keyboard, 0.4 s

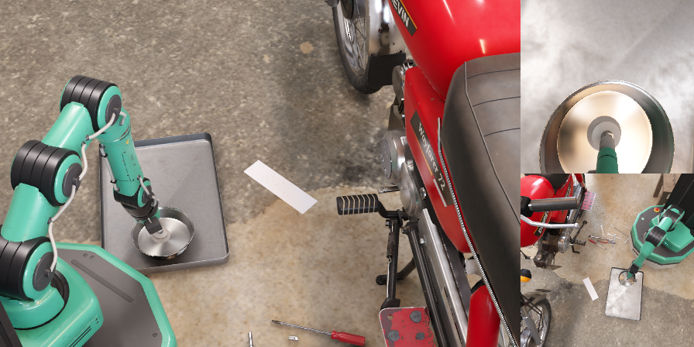R -268 1568 1197, 11 95 28, 91 -21 36, 0. Camera 1577, -1 75 66, 100 2 0

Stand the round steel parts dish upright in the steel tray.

> f3 z40
